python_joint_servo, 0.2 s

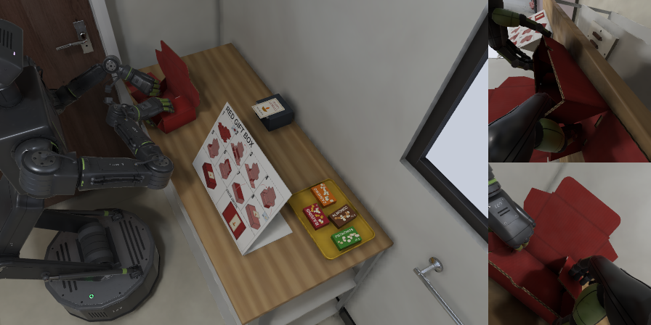R joints 64 7 -95 109 1 -84 88, 439 129 77, 40 16 -90, 86 29 43, 77, tips 14 -1 124, 20 92 125, 4 90 125, -12 86 121, -28 88 109. L joints 0 28 11 111 59 -65 -92, 486 314 28, 70 18 -69, -25 97 1, 0, tips 15 -42 124, 16 -54 125, 7 -45 62, -10 -43 56, -22 -42 51. Torso joints 394. Base. Camera 234 -984 1188, 29 54 -79, 90 -44 3
right.servo_j([1.123, 0.120, -1.659, 1.901, 0.020, -1.468, 1.529])
right.gripper.move(0.077)
right.move_thumb(0.014, -0.001, 0.124)
right.move_index(0.020, 0.092, 0.125)
right.move_middle(0.004, 0.090, 0.125)
right.move_ring(-0.012, 0.086, 0.121)
right.move_little(-0.028, 0.088, 0.109)
left.servo_j([0.001, 0.492, 0.200, 1.934, 1.031, -1.135, -1.609])
left.gripper.move(0.000)
left.move_thumb(0.015, -0.042, 0.124)
left.move_index(0.016, -0.054, 0.125)
left.move_middle(0.007, -0.045, 0.062)
left.move_ring(-0.010, -0.043, 0.056)
left.move_little(-0.022, -0.042, 0.051)
torso.move(0.394)
base.move(0.000, 0.000, 0.000)

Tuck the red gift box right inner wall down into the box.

right.servo_j([1.097, 0.192, -1.633, 1.924, 0.024, -1.327, 1.560])
right.gripper.move(0.073)
right.move_thumb(0.015, 0.003, 0.125)
right.move_index(0.021, 0.091, 0.125)
right.move_middle(0.004, 0.089, 0.125)
right.move_little(-0.028, 0.087, 0.109)
left.servo_j([0.063, 0.528, 0.183, 1.898, 1.047, -1.240, -1.501])
left.move_thumb(0.013, -0.068, 0.111)
left.move_index(0.022, -0.025, 0.109)
left.move_middle(0.007, -0.045, 0.063)
